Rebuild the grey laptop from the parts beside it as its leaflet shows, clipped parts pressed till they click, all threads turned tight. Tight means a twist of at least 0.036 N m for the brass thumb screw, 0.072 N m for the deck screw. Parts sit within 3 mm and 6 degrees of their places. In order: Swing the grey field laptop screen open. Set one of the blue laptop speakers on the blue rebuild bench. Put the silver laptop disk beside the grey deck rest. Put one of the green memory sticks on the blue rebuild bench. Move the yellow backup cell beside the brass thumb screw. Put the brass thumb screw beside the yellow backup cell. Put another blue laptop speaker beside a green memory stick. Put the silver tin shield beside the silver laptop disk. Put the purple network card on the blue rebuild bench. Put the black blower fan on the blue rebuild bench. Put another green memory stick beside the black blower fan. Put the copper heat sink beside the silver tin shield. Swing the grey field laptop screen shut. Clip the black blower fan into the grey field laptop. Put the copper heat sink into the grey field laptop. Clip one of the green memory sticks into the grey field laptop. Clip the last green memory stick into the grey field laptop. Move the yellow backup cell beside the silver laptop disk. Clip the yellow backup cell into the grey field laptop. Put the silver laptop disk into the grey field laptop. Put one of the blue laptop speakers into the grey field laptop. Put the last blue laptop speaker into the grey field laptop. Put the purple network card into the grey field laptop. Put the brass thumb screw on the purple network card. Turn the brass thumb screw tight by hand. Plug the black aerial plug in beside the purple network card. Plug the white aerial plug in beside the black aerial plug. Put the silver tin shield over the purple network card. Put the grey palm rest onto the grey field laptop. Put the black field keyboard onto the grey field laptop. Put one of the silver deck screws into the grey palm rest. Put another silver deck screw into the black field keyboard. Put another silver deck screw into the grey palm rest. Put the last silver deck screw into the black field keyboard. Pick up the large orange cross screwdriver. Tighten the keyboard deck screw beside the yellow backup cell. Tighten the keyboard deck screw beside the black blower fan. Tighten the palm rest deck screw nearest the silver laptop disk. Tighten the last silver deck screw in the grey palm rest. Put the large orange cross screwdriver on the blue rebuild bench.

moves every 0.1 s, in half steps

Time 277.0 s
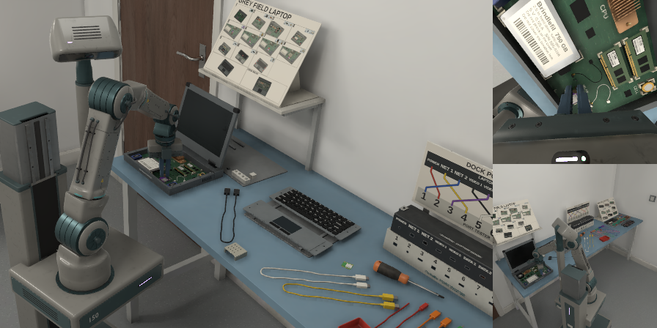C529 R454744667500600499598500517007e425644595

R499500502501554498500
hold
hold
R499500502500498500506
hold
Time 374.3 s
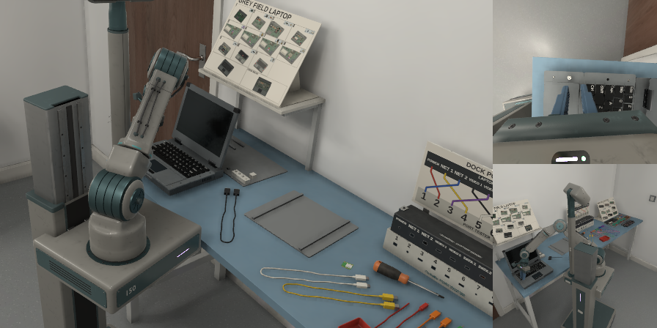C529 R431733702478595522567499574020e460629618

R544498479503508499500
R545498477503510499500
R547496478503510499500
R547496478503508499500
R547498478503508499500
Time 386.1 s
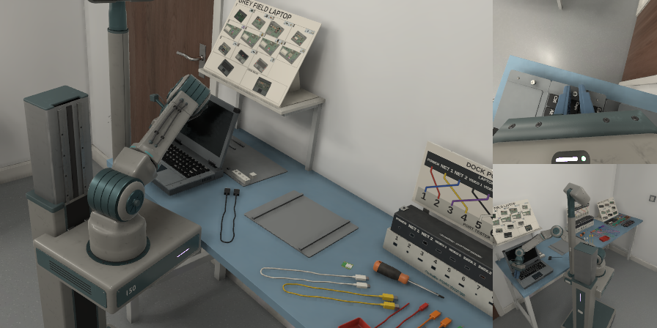C529 R438739718460589524549499587013e476650626

R502482497
R506474494500502500506
R514476487500504500500
R523484479500508500500
R535492471498510499500
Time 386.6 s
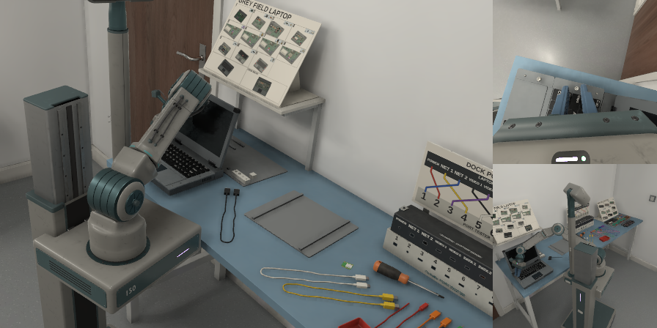C529 R440734716461589525552499585019e477645622

R538496469498510499500
R539498467500510500500
R539500467500510500500
R539498467500512500500
R539500467500512500500
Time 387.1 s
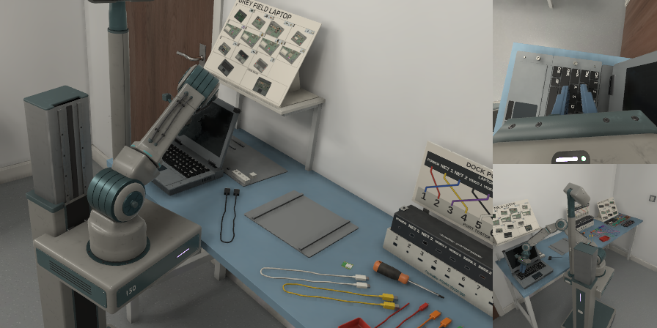C529 R451733707464589528560499580019e483638614

R539498467500510500500
R539500467497510501500
R538498469498512499500
R538500469500512500500e522484469
R539500467500512500500
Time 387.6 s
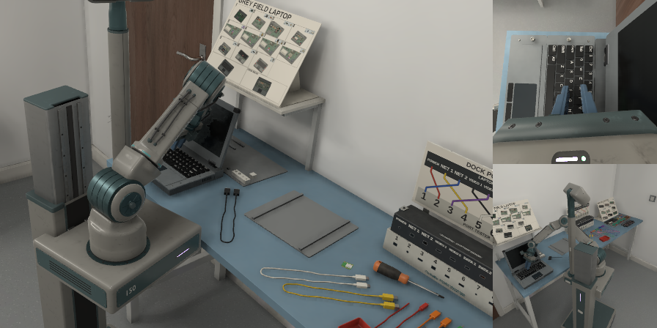C529 R461733698467589532568499573019e487633606

R541500468500512500500
R538498469500512500500
R538498469502512501500
R539498467501514503500
R539500467501514503500
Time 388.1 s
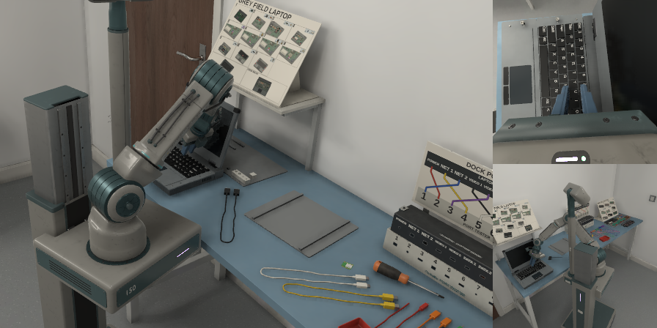C529 R472733690470588536577500564019e492628598

R539500467500512500500
R541498468500512500500
R539498467502514501500
R539498467502514501500
R538498469501512503500
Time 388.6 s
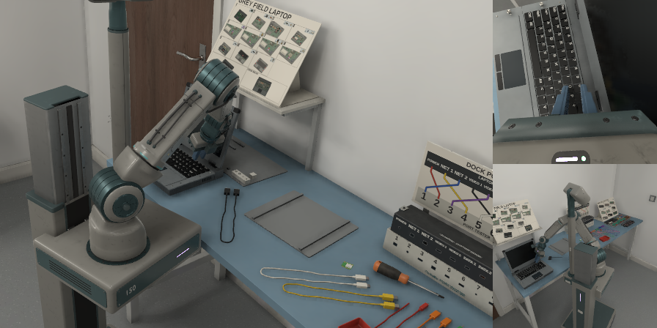C529 R482733681474587541584500554019e495625589

R540500470501512503500
R541500468502514501500
R539498467502514501500e516498463
R538498469501512503500e519500462
R540500470503512504500
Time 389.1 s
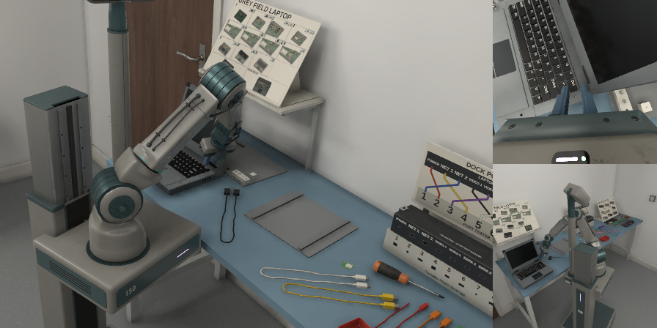C529 R493732673477586545590501544019e499624580

R541498477503510502500
R539498483503508502500
R540500498503506502500
R543502513505504503500
R545502523508500502500
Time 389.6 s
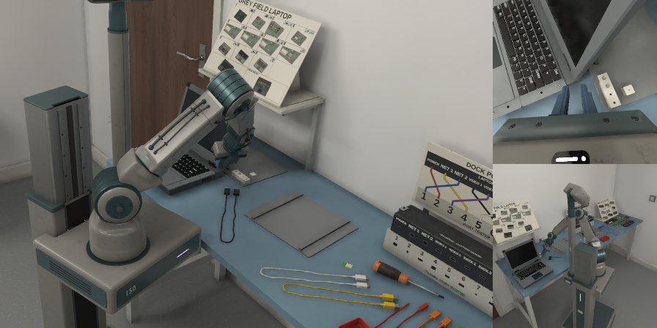C529 R504732670478584549593502538019e505627575

R544502527508498502500
R543500526506498501500
R542500528506500501500
R539504524506500501500
R532508520506500501500
